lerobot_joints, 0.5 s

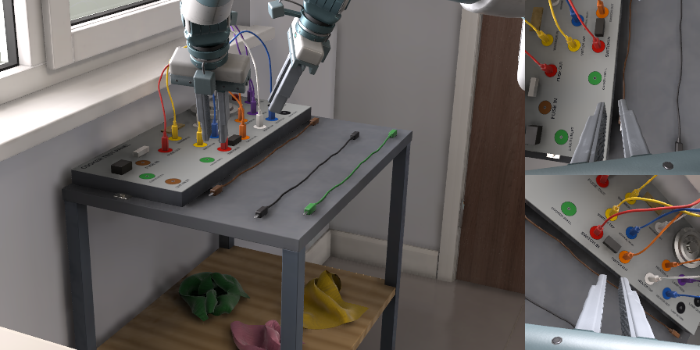R joints 93 14 -106 113 61 -85 72, 595 -9 901, 44 -8 -89, 45 -84 30, 19. L joints 104 43 -124 105 101 -42 -25, 627 187 891, 14 -36 -92, -97 -22 -6, 19. Torso joints 699. Base. Camera -82 1503 1394, 39 -84 -36, -90 -43 1
{"right_j1.pos": 92.6, "right_j2.pos": 14.3, "right_j3.pos": -106.1, "right_j4.pos": 112.9, "right_j5.pos": 60.6, "right_j6.pos": -84.5, "right_j7.pos": 72.3, "right_grip.pos": 15, "left_j1.pos": 104.4, "left_j2.pos": 43.5, "left_j3.pos": -124.4, "left_j4.pos": 104.6, "left_j5.pos": 101.3, "left_j6.pos": -41.9, "left_j7.pos": -25.4, "left_grip.pos": 15, "t1.pos": 698.7, "forward.pos": 0.0, "left.pos": 0.0, "turn_left.pos": 0.0}

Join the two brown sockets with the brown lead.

{"right_j1.pos": 96.6, "right_j2.pos": 20.4, "right_j3.pos": -109.3, "right_j4.pos": 110.8, "right_j5.pos": 75.6, "right_j6.pos": -85.5, "right_j7.pos": 42.8, "right_grip.pos": 15, "left_j1.pos": 106.5, "left_j2.pos": 32.9, "left_j3.pos": -124.9, "left_j4.pos": 104.5, "left_j5.pos": 93.9, "left_j6.pos": -59.6, "left_j7.pos": -14.9, "left_grip.pos": 15, "t1.pos": 698.0, "forward.pos": -0.1, "left.pos": 0.2, "turn_left.pos": 0.0}
